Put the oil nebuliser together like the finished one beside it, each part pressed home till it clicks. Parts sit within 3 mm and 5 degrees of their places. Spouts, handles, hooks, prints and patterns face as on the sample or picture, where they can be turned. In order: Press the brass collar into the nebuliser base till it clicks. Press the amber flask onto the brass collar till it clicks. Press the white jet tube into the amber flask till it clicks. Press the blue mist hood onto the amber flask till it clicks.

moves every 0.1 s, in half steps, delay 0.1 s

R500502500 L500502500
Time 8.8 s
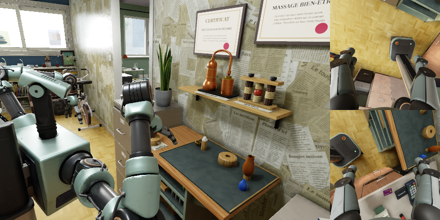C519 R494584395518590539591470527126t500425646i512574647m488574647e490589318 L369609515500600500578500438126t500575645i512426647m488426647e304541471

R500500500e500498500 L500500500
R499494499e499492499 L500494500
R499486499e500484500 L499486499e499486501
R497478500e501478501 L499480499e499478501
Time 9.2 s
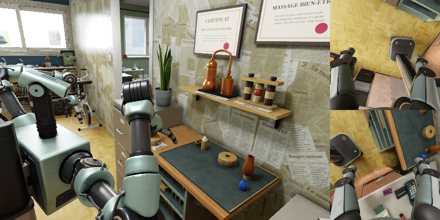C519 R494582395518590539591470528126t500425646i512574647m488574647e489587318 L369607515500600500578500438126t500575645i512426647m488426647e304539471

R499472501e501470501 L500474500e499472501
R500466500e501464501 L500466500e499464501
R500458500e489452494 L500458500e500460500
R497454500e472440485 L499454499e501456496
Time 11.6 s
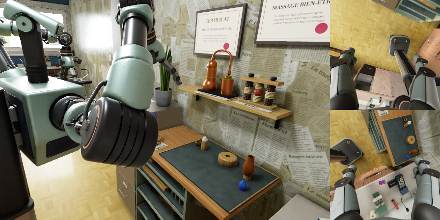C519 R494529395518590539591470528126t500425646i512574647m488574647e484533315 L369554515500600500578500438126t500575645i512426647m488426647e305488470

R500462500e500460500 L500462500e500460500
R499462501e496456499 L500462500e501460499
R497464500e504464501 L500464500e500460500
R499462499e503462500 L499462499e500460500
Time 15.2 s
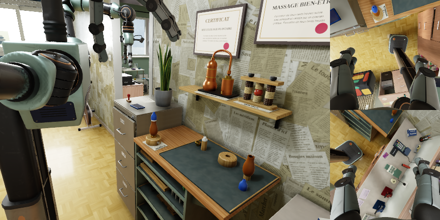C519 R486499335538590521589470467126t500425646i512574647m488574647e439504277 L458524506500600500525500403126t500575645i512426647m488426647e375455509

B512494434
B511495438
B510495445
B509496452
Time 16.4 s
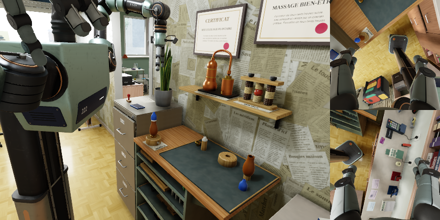C519 R467499309543590508575470441126t500425646i512574647m488574647e401504269 L495524481500600500494500400126t500575645i512426647m488426647e421455509

hold
L501502499499498501500t500499500i500501500m500501500
L510508499493492504500t500491500i500509500m500509500
L521514496486484508500t500488500i500512500m500512500
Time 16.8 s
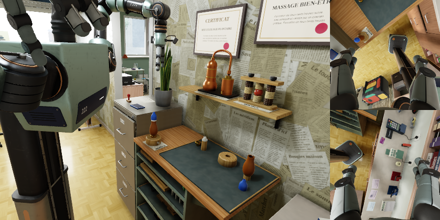C519 R467499309543590508575470441126t500425646i512574647m488574647e401504269 L495524481499600499495499400126t500574646i512427647m488427647e421455509

L538524493476470515500t500489500i500511500m500511500
L550534491470460521500t500492500i500511500m500511500
L555542494467456524500t500493500i500511500m500511500
L555546497467452526500t500494500i500511500m500511500
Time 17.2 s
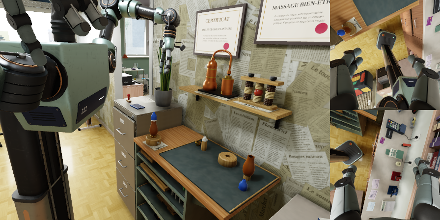C519 R467499309543590508575470441126t500425646i512574647m488574647e401504269 L504529478489597479520481404102t500561646i512442647m488442647e434459515

L550548499468450528500t500494500i500511500m500511500
L544552502471452528500t500494500i500511500m500511500
L541556505473452529500t500493500i500511500m500511500
L540558506473450529500t500492500i500511500m500511500
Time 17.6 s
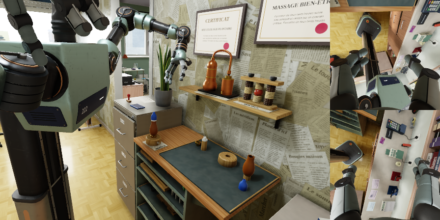C519 R468499309543590508575470441126t500425646i512574647m488574647e401504269 L516541478481583448563469429078t500552646i512457647m488457647e452472525

L540560506474448531500t500491500i500505500m500505500
L537560509474450531500t500491500i500505500m500505500
L534560509476450529500t500491500
L532562510476448529500t500500499i500502500m500502500
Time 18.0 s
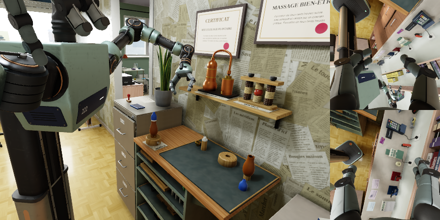C519 R468499309543590508575470441126t500425646i512574647m488574647e401504269 L523553479487568428589476460063t500543646i512463647m488463647e457482529

L530560510476448529500t500491498i500510498m500510498
L528558512474448528500t500497500i500501500m500501500
L530554513476448527500t500489499i500507499m500507499
L530552513476446527500t500499501i500496501m500496501
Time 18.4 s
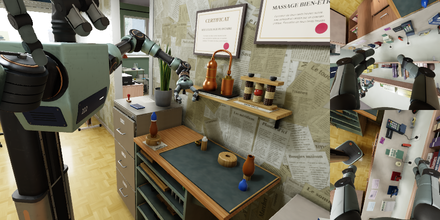C519 R468499309543590508575470441126t500425646i512574647m488574647e401504269 L532567481508550414600497507050t500535645i512468646m488468646e458499536

L531550515476446527500
L531548517476446527500
L532544519477448525500i500498500m500498500
L532542519476448527500
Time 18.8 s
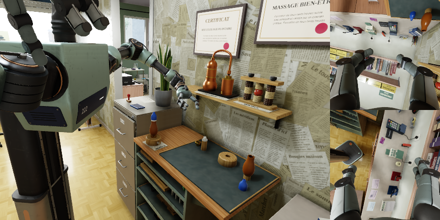C519 R468499309543590508575470441126t500425646i512574647m488574647e401504269 L539575485531539413590518540053t500535646i512466647m488466647e455508539

L529540522476446527500
L529538524476444527500
L529534527476446527500
L526534530476448527500
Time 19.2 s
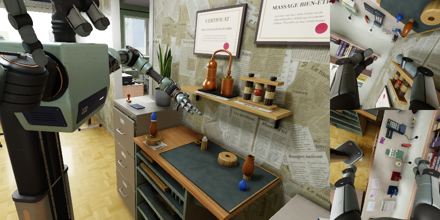C519 R467499310543590508575470441126t500425646i512574647m488574647e401504269 L547584491561532427556548568053t500535646i512465647m488465647e448519542

L524534530476448527500
L524534530476448529500e482526501
L518534533474448531500e494508500
L512534533473450532500e494508500
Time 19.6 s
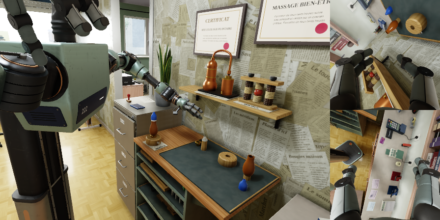C519 R467499309543590507575470441126t500425646i512574647m488574647e401504269 L552592498578536449514570570053t500535646i512465647m488465647e444525542

L508534534474452534500e484524501
Re499500501 L505534534474452534500e475542500
L502534531473456532500e475548497
L498532530471458534500
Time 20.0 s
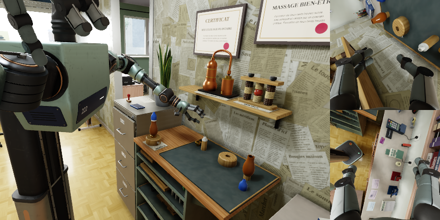C519 R468499309543590507575470441126t500425646i512574647m488574647e401503269 L554599506582548469472581552053t500535646i512465647m488465647e439532542

L498530535471456534500
L497532537470456535500
L494532540468454536500
L492530541467456535500
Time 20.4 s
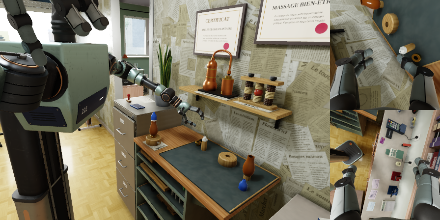C519 R467499309543590508575470441126t500425646i512574647m488574647e401503269 L553606513576562481442578523053t500535646i512465647m488465647e438538541

L491530545466456533500
L492528547464458532500
L492526549463456531500
L491524548461456529500
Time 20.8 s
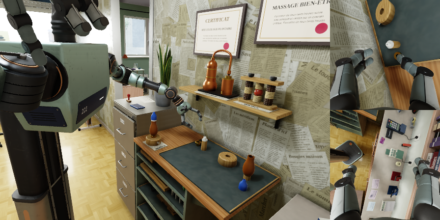C519 R467499309543590508575470441126t500425646i512574647m488574647e401503269 L551613525563577486423558475053t500535646i512465647m488465647e438547538

L491522548460456528500
L491522548459458526500
L491524542457458522500
L492530538457458522500
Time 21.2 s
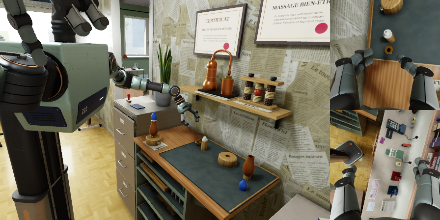C519 R467499309543590508575470441126t500425646i512574647m488574647e401503269 L549618535552582478429528436053t500535646i512465647m488465647e442554535

L500546528460462519500
L508566517464468518500
L513566504477480511500
L513548496493492504500
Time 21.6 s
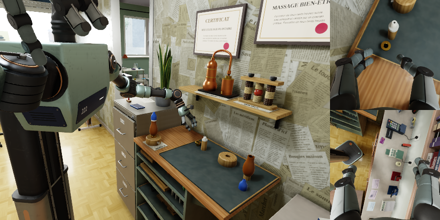C519 R468499310543590507575470441126t500425646i512574647m488574647e401503269 L550630538548582468444500417053t500535646i512465647m488465647e451566527

L506526497
L500510497
hold
hold
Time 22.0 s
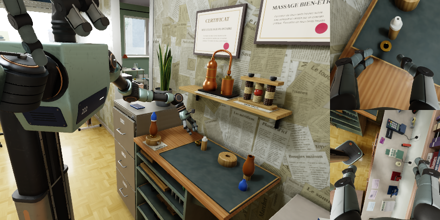C519 R467499309543590508575470441126t500425646i512574647m488574647e401503269 L551633537548582469445500417053t500535646i512465647m488465647e453568524

hold
hold
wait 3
L499502501
hold
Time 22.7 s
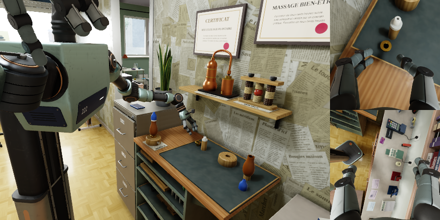C519 R467499309543590508575470441126t500425646i512574647m488574647e401503269 L551633538548582469445500417053t500535646i512465647m488465647e453568525

hold
L506514492500500503500
L514530486501500504500
L523544481503498506500
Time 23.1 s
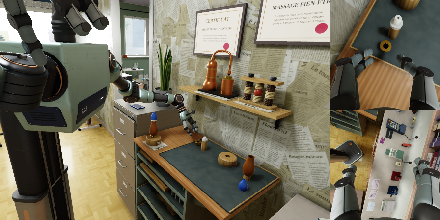C519 R467499309543590507575470441126t500425646i512574647m488574647e401503269 L552635537547583469445500417053t500535646i512465647m488465647e454569524

L527550479507498507500
L527548479507500510500
L524542482507500510500t500499500
L519534485506500509500t500495499i500503499m500503499
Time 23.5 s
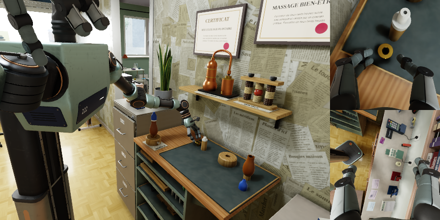C519 R468499309543590507575470441126t500425646i512574647m488574647e401503269 L559646532541587473445500416053t500535646i512465647m488465647e467573513

L513524490506500506500t500498500i500502500m500502500
L506512494t500495499i500504500m500504500
L501504499501500501500t500501500i500501500m500501500
hold
